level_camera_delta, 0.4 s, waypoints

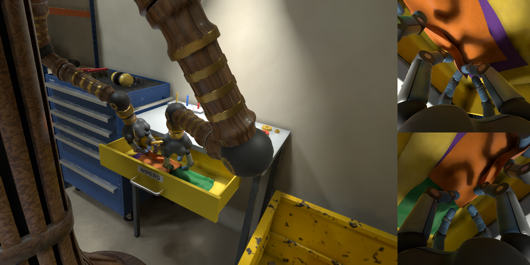R -57 561 903, 0 94 34, 51 -29 81, 34, tips 0 -27 178, 45 0 179, 0 27 179, -45 0 179. L -205 565 1002, 33 91 24, -38 36 -85, 0, tips 0 5 176, 45 0 179, 0 -14 178, -45 0 179. Base. Camera 1342, 3 41 91, 100 -8 0

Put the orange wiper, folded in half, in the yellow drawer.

R499499499500500500501t500500500i500500500m500500500r500500500 L501498501501500499500t500491494i500500500m500513493r500500501
